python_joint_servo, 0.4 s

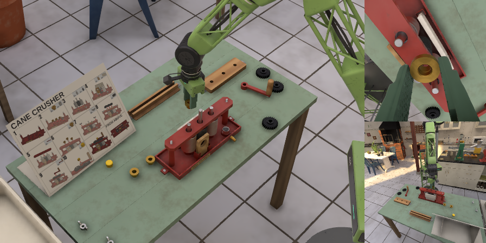R joints 13 33 114 1 32 -50, 751 -154 223, 1 0 -100, 59 -80 0, 33. Torso joints 716. Base. Camera 585 1069 1499, 10 -66 -74, -99 -16 1
arm.servo_j([0.221, 0.583, 1.989, 0.012, 0.562, -0.868])
arm.gripper.move(0.033)
torso.move(0.716)
base.move(0.000, 0.000, 0.000)

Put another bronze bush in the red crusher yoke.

arm.servo_j([0.303, 0.539, 2.092, 0.002, 0.508, -0.917])
arm.gripper.move(0.022)
